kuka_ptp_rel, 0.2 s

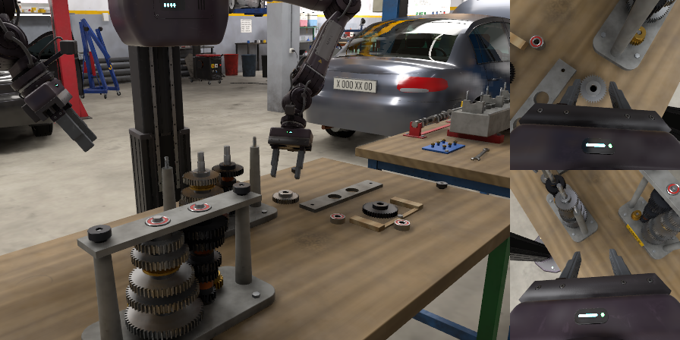R joints 73 92 -91 110 -51 22 -142, 405 -329 246, 18 54 -82, 95 -31 0, 53. L joints 51 71 -115 118 0 -19 -126, 326 177 74, 36 -43 -83, -77 -64 0, 53. Torso joints 858. Base. Camera 1292 -513 439, -82 50 -29, 53 85 -1

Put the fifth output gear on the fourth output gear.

R: PTP_REL {A1 0.01, A2 -0.06, A3 0.00, A4 -0.07, A5 -0.02, A6 0.01, A7 0.00}
L: PTP_REL {A1 -1.44, A2 -2.67, A3 0.01, A4 -3.46, A5 1.47, A6 0.83, A7 0.05}
